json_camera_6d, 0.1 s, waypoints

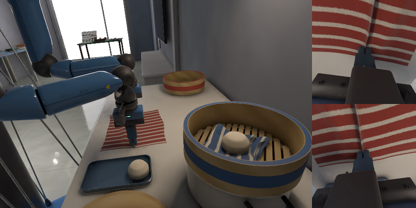R -79 126 631, 9 90 42, 99 -12 5, 2. L -102 35 831, 9 90 42, -99 12 -5, 2. Base. Camera 390, -9 -90 -42
{"right": {"position": [-0.079, 0.126, 0.631], "rotation": [-0.099, -0.412, 0.906, 0.991, -0.122, 0.052], "gripper": 0.002}, "left": {"position": [-0.102, 0.035, 0.831], "rotation": [0.097, 0.408, -0.908, -0.991, 0.123, -0.051], "gripper": 0.002}, "base": [0.000, 0.000, 0.000]}

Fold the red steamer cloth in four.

{"right": {"position": [-0.100, 0.080, 0.608], "rotation": [-0.099, -0.412, 0.906, 0.991, -0.125, 0.051], "gripper": 0.001}, "left": {"position": [-0.123, -0.011, 0.808], "rotation": [0.098, 0.411, -0.906, -0.992, 0.117, -0.054], "gripper": 0.000}, "base": [0.000, 0.000, 0.000]}
